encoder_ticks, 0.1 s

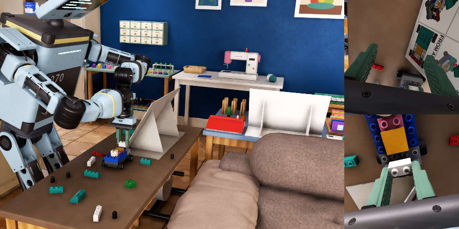R joints 77 12 -83 97 59 -93 -8, 395 10 84, 1 0 -100, -100 0 -1, 30. L joints 89 42 -88 131 71 -91 -2, 330 147 158, -1 0 -100, 100 1 -1, 70. Torso joints 465. Base. Camera 1056 -1364 655, -29 92 -28, 95 31 4
2925,2182,1102,3146,2715,989,1955,30,3056,2530,1044,3536,2857,1017,2030,70,465,0,0,2048

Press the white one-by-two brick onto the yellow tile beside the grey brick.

2924,2183,1102,3148,2713,989,1957,0,3056,2530,1044,3536,2857,1018,2030,70,465,0,0,2048
